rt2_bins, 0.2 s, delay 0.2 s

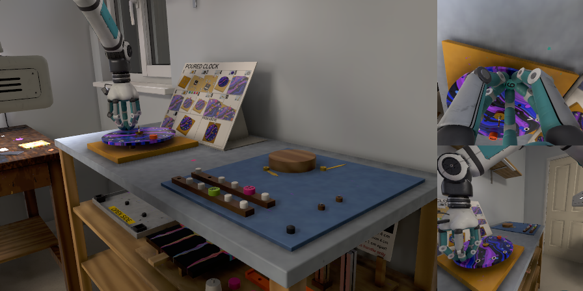R 532 491 66, -1 0 -100, 77 -64 -1, 18, tips 0 -17 146, 16 -5 146, 10 14 147, -10 13 147, -16 -6 147. Base. Camera 19 -708 295, 59 77 -24, 79 -61 -4

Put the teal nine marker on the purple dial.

0 129 128 129 128 128 128 220 128 126 128 130 128 129 129 130 129 127 130 129 126 127 129 128 128 128
